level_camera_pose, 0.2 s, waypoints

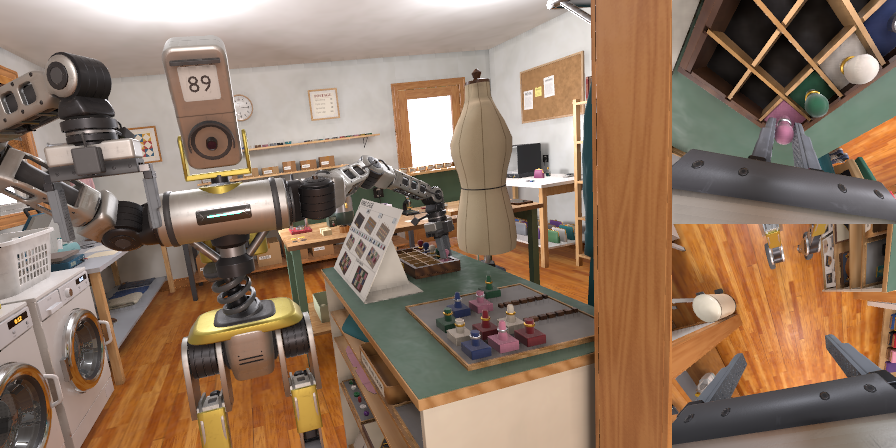R -339 61 569, 0 100 0, 97 0 23, 110. L 340 386 1337, 12 98 -12, 73 0 69, 23. Base. Camera 447, -2 17 98, 99 12 0
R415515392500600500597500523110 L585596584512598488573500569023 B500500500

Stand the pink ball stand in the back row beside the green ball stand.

L585598584512598488573500569000 B499500500
